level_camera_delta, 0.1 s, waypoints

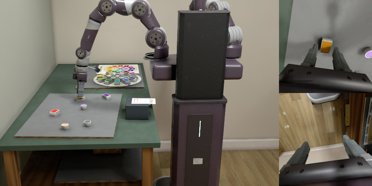R 295 560 2069, 0 100 0, -100 0 -4, 94. L -323 586 1728, -12 99 -4, 27 0 -96, 43. Base. Camera 637, 0 32 95, 100 0 0

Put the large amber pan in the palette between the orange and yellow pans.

R500500500500500500500 L500512499500499500500 B500501500
